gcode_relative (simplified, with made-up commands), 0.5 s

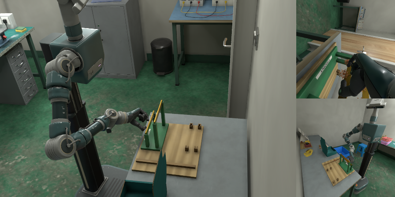R 352 34 876, 83 16 -53, -19 98 1, 27, tips 15 17 107, 16 76 108, 6 44 67, -10 42 59, -22 41 53. Base. Camera 956 -1072 1938, -38 72 -58, 91 40 -10

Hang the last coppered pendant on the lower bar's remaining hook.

G91 G1 X-23.7 Y-24.9 Z28.1 A0.9 B5.6 C-1.4 S27.8
M100 (middle) 0.0 0.6 3.3
M100 (ring) 0.2 -1.4 5.9
M100 (little) 1.0 -1.4 3.7
